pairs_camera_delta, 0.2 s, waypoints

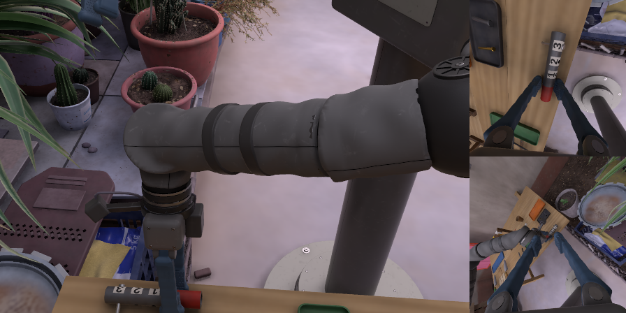R -187 -202 656, -9 99 -13, -68 4 73, 30. L -88 202 695, -1 89 45, 6 -45 89, 29. Camera 637, 0 -74 -67

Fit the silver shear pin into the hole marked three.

R: position x=-1 y=+0 z=+0 rotation rx=+0.1 ry=-0.2 rz=+0.0 | L: position x=+0 y=+2 z=+5 rotation rx=-0.1 ry=-0.2 rz=-0.2 grip=+8
